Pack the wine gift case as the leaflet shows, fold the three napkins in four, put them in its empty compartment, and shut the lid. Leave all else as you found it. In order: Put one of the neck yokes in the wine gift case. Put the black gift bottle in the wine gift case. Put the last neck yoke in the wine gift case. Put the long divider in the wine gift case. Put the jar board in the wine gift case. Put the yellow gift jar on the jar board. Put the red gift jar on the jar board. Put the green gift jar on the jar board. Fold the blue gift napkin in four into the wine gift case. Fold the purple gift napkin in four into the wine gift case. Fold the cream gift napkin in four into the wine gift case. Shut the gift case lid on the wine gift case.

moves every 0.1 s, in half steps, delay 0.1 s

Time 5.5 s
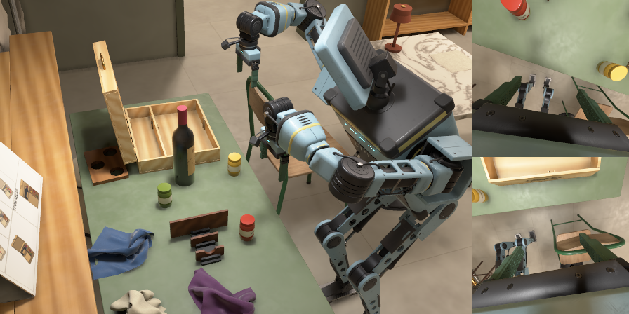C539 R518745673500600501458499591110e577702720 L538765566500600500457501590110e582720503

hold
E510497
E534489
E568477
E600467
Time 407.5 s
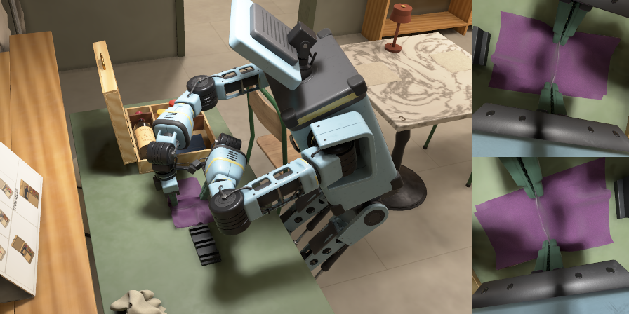C539 R458799559513599503527500404002e479735629 L482799566464593490473500596002e504744495

L498504502
R498506506
hold
L500504502
R500506502
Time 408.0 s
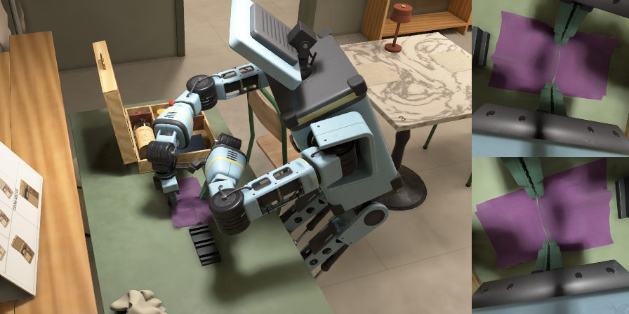C539 R458799560513599503527500404002e479735629 L482799567464593490473500596002e504744495

hold
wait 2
R500496502 L500494500
R500484502 L500482500
R498466500 L498466500
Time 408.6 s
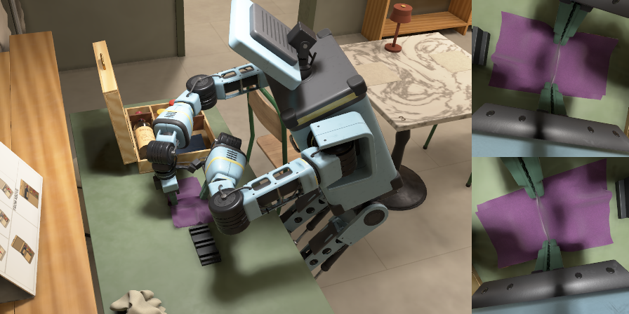C539 R458798560513599504527500404002e478734630 L482797567464593490473500596002e504743495

R500456500 L500456500
R500452500 L500452502
R500452502 L500454500e492470500
R500452502 L500454500
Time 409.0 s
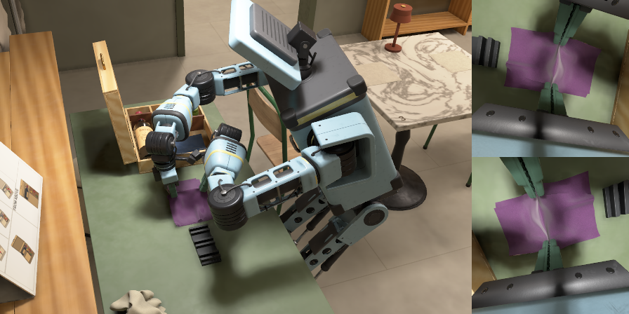C539 R458787560513599503527500404002e477729631 L482787567464593490473500596002e502738495

R500454500 L500454502
R500452500502502500500 L502452502500502500500e492458500
R500452502 L500452502e492442498
R500452504500502500500 L500452502500502498500e494448500
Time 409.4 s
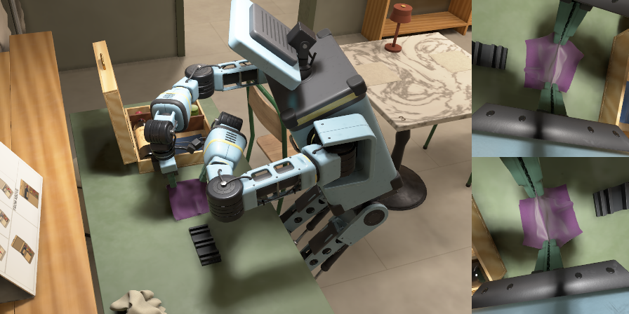C539 R458777560513599504526500403002e477723631 L482777567463593490474500597002e501728495

R500456504 L502454504500502498500e496450500
R500460504 L500458502e498448500
R500464504 L500464502e498458502
R500474504500502500500 L500476502
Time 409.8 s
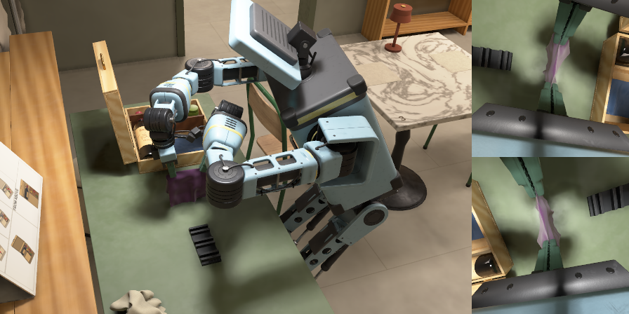C539 R458768561513599504526500403002e476718632 L482768568464593490475500597002e500718496

R500482502 L500482502500502500500
hold
L500498498
L500500498
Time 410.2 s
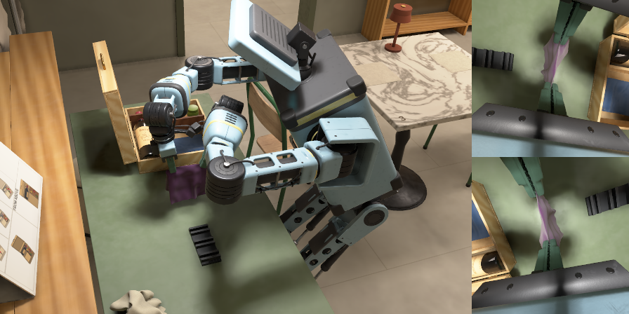C539 R458765562513599503525500403002e476717632 L482765568464593491476500597002e500717496

R500500500
hold
hold
hold
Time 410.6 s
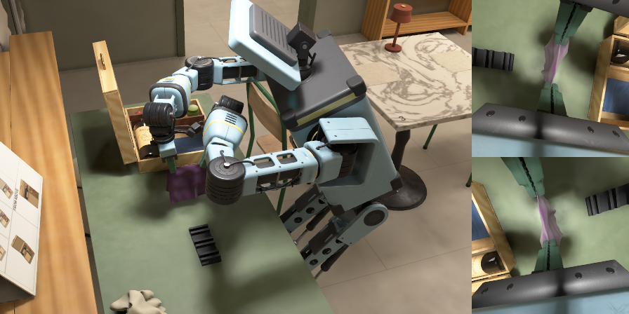C539 R458765562513599503525500403002e476717632 L482765568464593491476500597002e500717496

hold
hold
hold
hold
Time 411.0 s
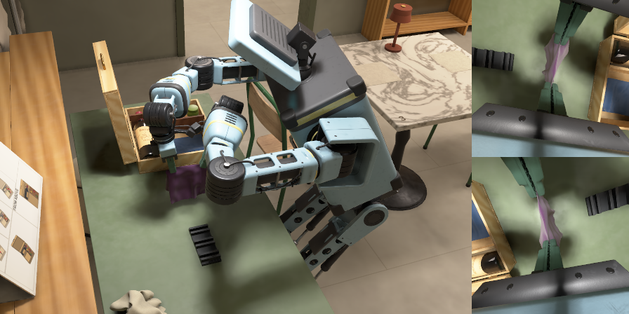C539 R458765562513599503525500403002e476717632 L482765568464593491476500597002e500717496

hold
hold
hold
hold
hold
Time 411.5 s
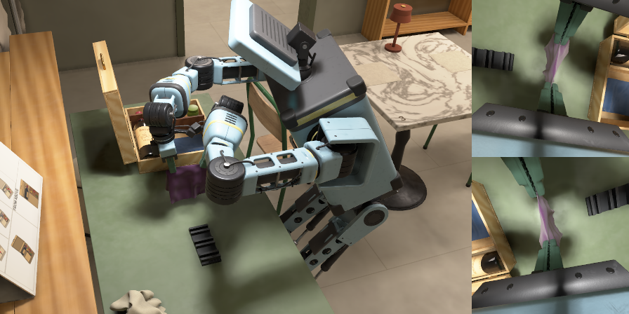C539 R458765562513599503525500403002e476717632 L482765568464593491476500597002e500717496

hold
hold
R500490508500506500500 L502492502500506500500
R498480518500516500500 L502482506500514500500
R498472528500524500500 L502472510500524500500
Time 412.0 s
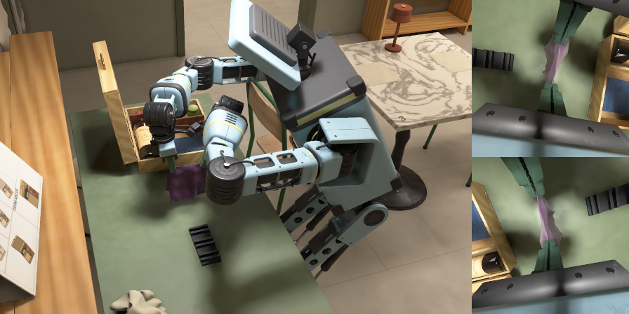C539 R458764563513599503521500402002e476716635 L483764568464593492479500598002e500716495

R499468538502530498500 L502466512500532500500
R499466542502532498500 L500464514502532500500
R497468542500532500500 L498468514500532500500
R497472544500532500500 L496472516500534500500
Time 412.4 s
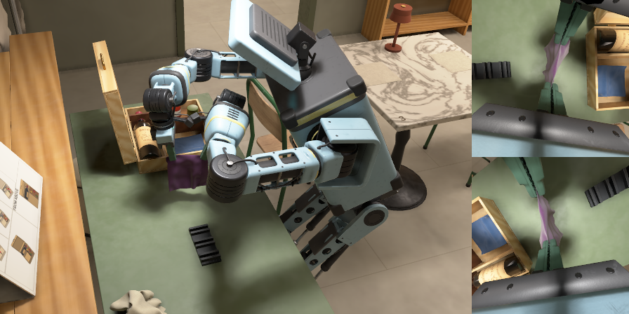C539 R458757571514599500499500400002e474713645 L483757571463593501501500600002e501713493

R497476548502534500500e499482552 L494476516500534500500e506484492
R495480548502534500500 L490480518500532500500e504486496
R495482550500532500500 L486482522500532500500
R493486552500532500500 L484486526500532500500
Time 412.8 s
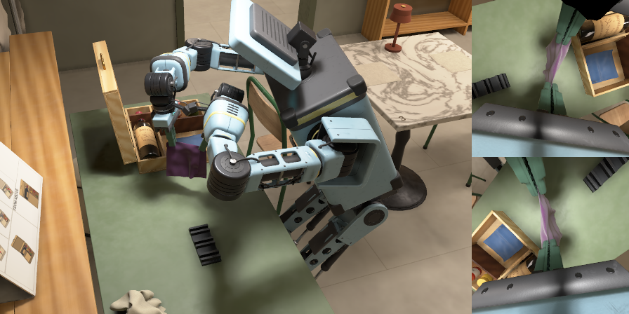C539 R457752581513599496473500404002e474710657 L481752575464593510526500596002e502710493

R491486554500534500500 L482486528502534500500
R493488552502532498500 L482488526502534500500
R495490550502532498500 L480490524500532502500
R495492550500534500500 L478492526500532502500
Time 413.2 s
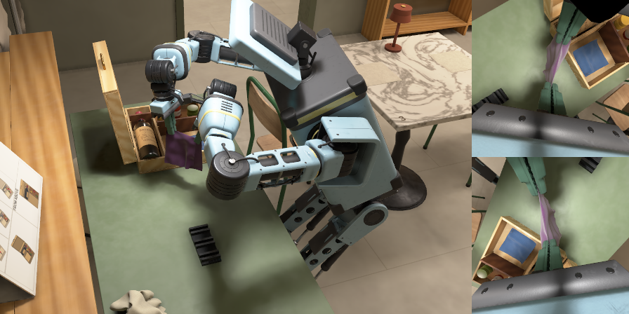C539 R456749593512599493450500413002e476709669 L477749581468593519550500587002e501711494

R493494552500532500500 L476494528500534500500
R489494554502532500500 L472494530500534500500
R485492554502534500500 L468494532500532500500
R481492558500532500500 L463494539500532500500
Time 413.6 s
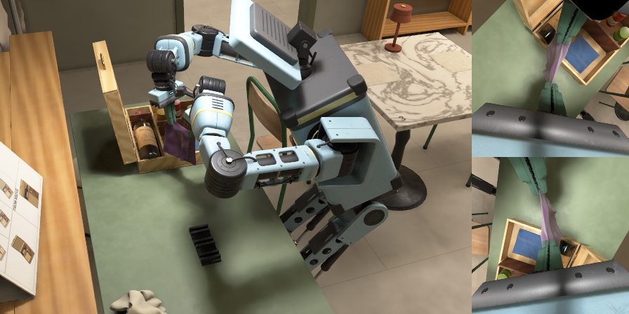C539 R454747605510599490430500429002e479709680 L471747587473593526570500571002e499713499

R477494566500532500500 L457494547500532500500
R473496568502532500500 L453494551500532500500
R469498566502530500500 L449496551500532500500
R465498563502528500500 L445500549500528502500
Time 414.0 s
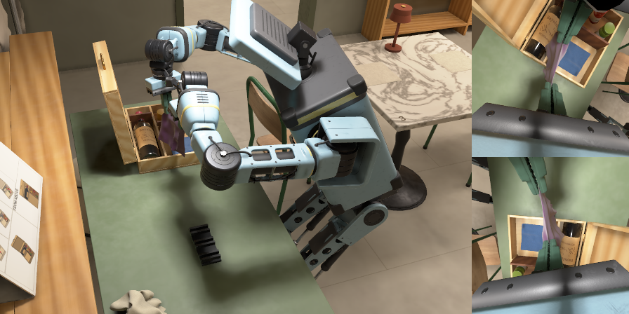C539 R449746619508599488415500448002e483709691 L462746598481593532586499552002e495714510

R463500561500526500500 L443502549500524502500
R457502559500522502500 L437502549500520500500
R451508555502518502500 L435506547500518500500
R451518545502514500500 L441516537500514502500
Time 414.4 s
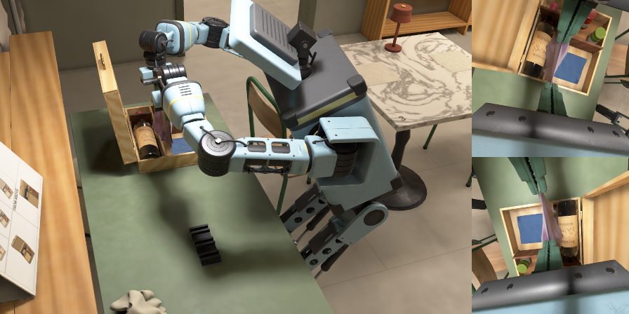C539 R440746632505599487407500465002e486710696 L449746609488593535594499535002e493714527

R460528531500510500500 L454528527500508502500
R484538516500504502500 L480538514498502502500e500510524
R506544510500502504500e510512520 L504544506498500504500e498514496
R516540506500500504500 L516542502
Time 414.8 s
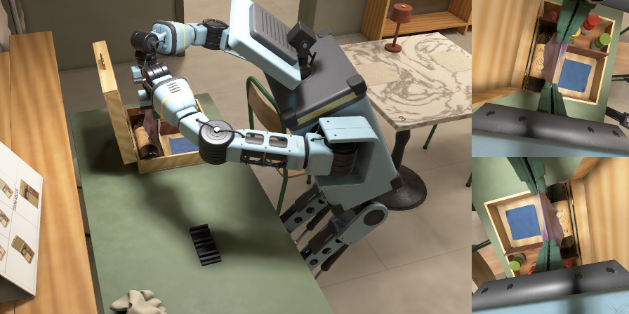C539 R434753638504599486405500470002e487714698 L441753614488593536595500530002e493717533

R516530504 L518534502
R510520504 L510520500
R504508502
L500502498498500500500
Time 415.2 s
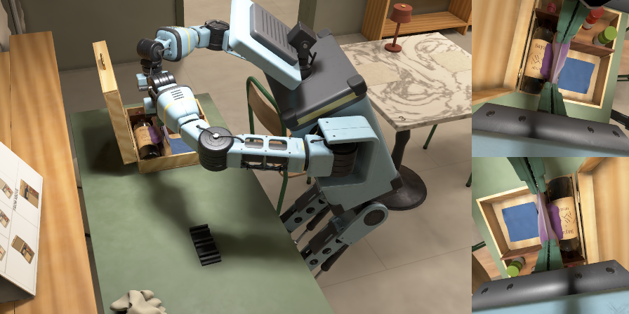C539 R436759639503599486405498470002e489715701 L444759615487592536595501530002e493720532

hold
R500498500
hold
hold
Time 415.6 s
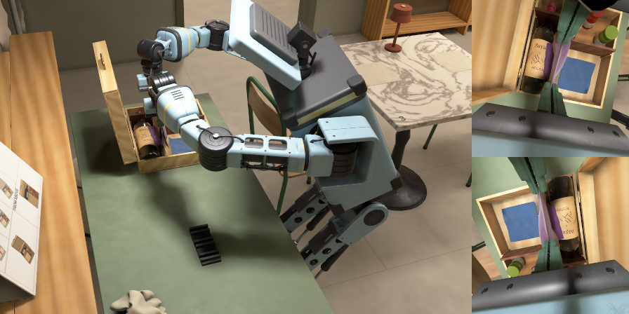C539 R437759639503599486405499470002e489715701 L444759615487593536596502529002e493720532

hold
hold
hold
hold
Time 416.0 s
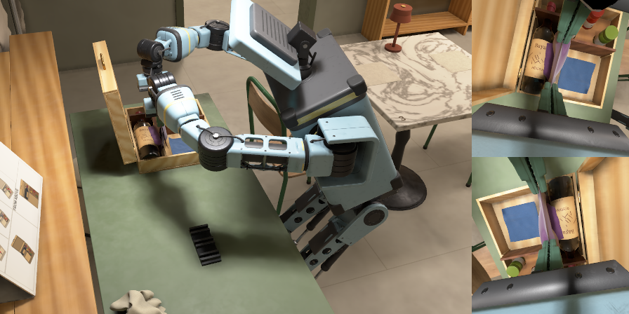C539 R437759639503599486405499470002e489715701 L444759615487593536596502529002e493720532

R502502502498500508500 L504502498498500506500
R506504502496500516500 L508504500494500514500
R512506506492500522500 L512508502490498524500
R514510508490500528500 L514510504490498530500
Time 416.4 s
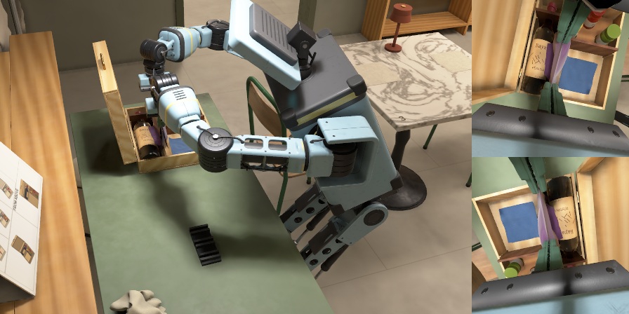C539 R437760639495599484405490470002e492716706 L445760615480592533595510529002e493719530

R516516508490500532500 L516514504490500530500
R516518506490502532500 L516518502488500530500
R516518506490502528500 L516518502490498528500
R514518506492500524500 L514516502492498524500e500488500
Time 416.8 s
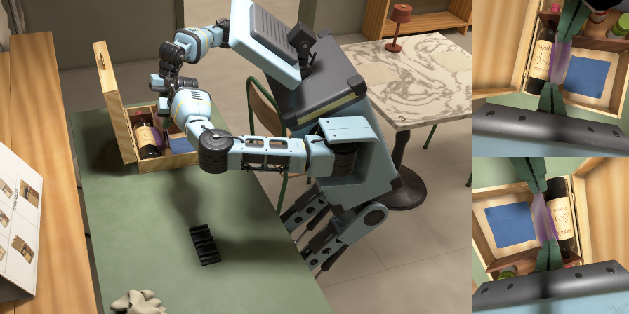C539 R441763640473594477410467472002e502720716 L449763617460587527590533528002e493718527

R510514504494500518500 L510514502492500518500
R506510502496500514500 L508512500494500512500
R504504502
hold
